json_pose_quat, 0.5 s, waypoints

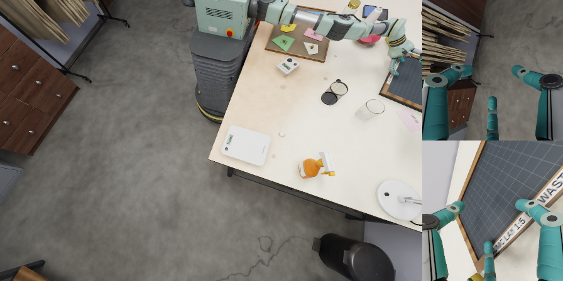R 58 -1011 796, -17 -75 -64, 15 62 -77, 99, tips 0 -60 147, 50 21 147, -53 21 146. L 343 568 889, 28 74 -61, 70 -59 -40, 73, tips 0 45 146, 39 -22 146, -39 -22 146. Base. Camera -946 -336 1625, 30 19 -94, 35 -93 -8
{"right": {"position": [0.058, -1.011, 0.796], "rotation": [0.048, -0.104, -0.900, 0.421], "gripper": 0.099, "thumb": [0.000, -0.060, 0.147], "index": [0.050, 0.021, 0.147], "middle": [-0.053, 0.021, 0.146]}, "left": {"position": [0.343, 0.568, 0.889], "rotation": [0.336, -0.846, -0.302, -0.284], "gripper": 0.073, "thumb": [0.000, 0.045, 0.146], "index": [0.039, -0.022, 0.146], "middle": [-0.039, -0.022, 0.146]}, "base": [0.000, 0.000, 0.000]}

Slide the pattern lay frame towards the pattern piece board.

{"right": {"position": [0.058, -0.968, 0.791], "rotation": [0.034, -0.074, -0.907, 0.413], "gripper": 0.117, "index": [0.058, 0.043, 0.145], "middle": [-0.054, 0.040, 0.145]}, "left": {"position": [0.343, 0.568, 0.890], "rotation": [0.337, -0.845, -0.304, -0.284], "thumb": [0.000, 0.044, 0.146], "index": [0.039, -0.023, 0.146]}}
